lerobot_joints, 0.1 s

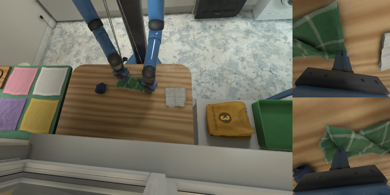R joints -33 0 97 -3 -91 40, 405 -17 176, 11 1 -99, 12 99 3, 2. L joints -5 3 90 3 -85 -20, 478 170 153, 12 -6 -99, 42 91 0, 4. Torso joints 718. Base. Camera 812 276 1028, -31 -14 -94, -8 99 -12
{"right_j1.pos": -33.1, "right_j2.pos": 0.2, "right_j3.pos": 96.5, "right_j4.pos": -2.9, "right_j5.pos": -91.0, "right_j6.pos": 39.8, "right_grip.pos": 2, "left_j1.pos": -4.9, "left_j2.pos": 2.7, "left_j3.pos": 89.5, "left_j4.pos": 2.9, "left_j5.pos": -85.0, "left_j6.pos": -20.3, "left_grip.pos": 4, "t1.pos": 718.0, "forward.pos": 0.0, "left.pos": 0.0, "turn_left.pos": 0.0}

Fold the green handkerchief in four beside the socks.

{"right_j1.pos": -31.0, "right_j2.pos": 3.1, "right_j3.pos": 92.7, "right_j4.pos": -2.3, "right_j5.pos": -92.0, "right_j6.pos": 36.9, "right_grip.pos": 1, "left_j1.pos": -4.8, "left_j2.pos": 2.7, "left_j3.pos": 89.3, "left_j4.pos": 2.9, "left_j5.pos": -84.8, "left_j6.pos": -20.3, "left_grip.pos": 8, "t1.pos": 717.9, "forward.pos": 0.1, "left.pos": 0.2, "turn_left.pos": 0.0}
